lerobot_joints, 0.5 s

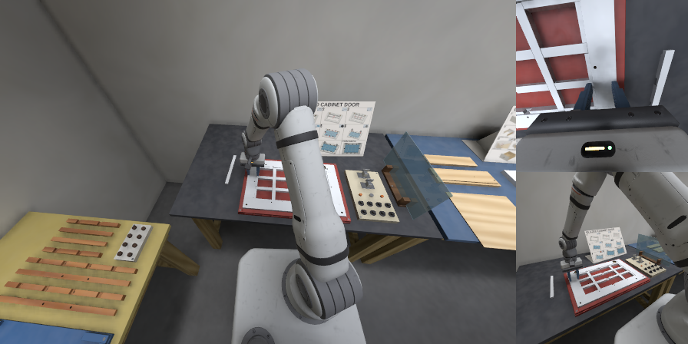R joints -22 40 106 0 35 27, 547 191 57, -1 -1 -100, 8 100 -1, 36. Torso joints 513. Base. Camera 0 152 738, 63 2 -78, 3 -100 0
{"j1.pos": -21.5, "j2.pos": 39.9, "j3.pos": 105.8, "j4.pos": -0.5, "j5.pos": 34.8, "j6.pos": 26.6, "grip.pos": 32, "t1.pos": 512.6, "forward.pos": 0.0, "left.pos": 0.0, "turn_left.pos": 0.0}

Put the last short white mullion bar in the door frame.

{"j1.pos": -29.0, "j2.pos": 48.6, "j3.pos": 86.5, "j4.pos": 0.1, "j5.pos": 45.5, "j6.pos": 34.8, "grip.pos": 32, "t1.pos": 512.6, "forward.pos": -0.1, "left.pos": 0.0, "turn_left.pos": 0.0}
